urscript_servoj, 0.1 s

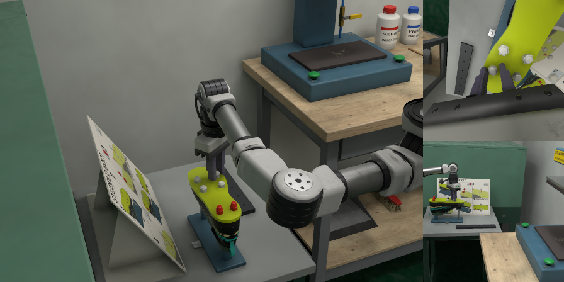R joints -66 93 79 105 84 99 145, 713 109 960, 1 0 -100, 9 100 0, 25. Torso joints 613. Base. Camera 125 1052 1717, 46 -73 -51, -85 -52 -3
servoj([-1.1451, 1.6256, 1.3804, 1.8364, 1.4679, 1.7334, 2.5281])
rq_move(197)
set_torso([0.613])
set_base([0.000, 0.000, 0.0000])

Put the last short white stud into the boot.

servoj([-1.1454, 1.6232, 1.3796, 1.8347, 1.4671, 1.7343, 2.5672])
rq_move(187)
set_base([0.000, 0.000, -0.0001])
